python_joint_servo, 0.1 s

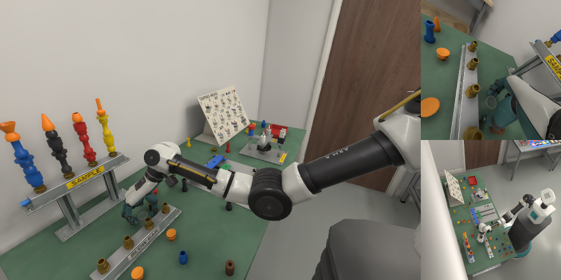R joints 44 0 63 26 -79 -44, 633 -156 22, -1 0 -100, 70 71 0, 41, tips 15 19 124, 24 75 125, 6 75 125, -10 40 66, -21 39 60. Torso joints 378. Base. Camera 291 190 510, 28 -85 -44, -95 -30 -1
arm.servo_j([0.769, 0.004, 1.091, 0.454, -1.379, -0.773])
arm.gripper.move(0.041)
arm.move_thumb(0.015, 0.019, 0.124)
arm.move_index(0.024, 0.075, 0.125)
arm.move_middle(0.006, 0.075, 0.125)
arm.move_ring(-0.010, 0.040, 0.066)
arm.move_little(-0.021, 0.039, 0.060)
torso.move(0.378)
base.move(0.000, 0.000, 0.000)

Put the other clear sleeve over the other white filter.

arm.gripper.move(0.026)
arm.move_thumb(0.015, 0.026, 0.125)
arm.move_index(0.024, 0.068, 0.126)
arm.move_middle(0.006, 0.068, 0.125)
arm.move_ring(-0.010, 0.040, 0.065)
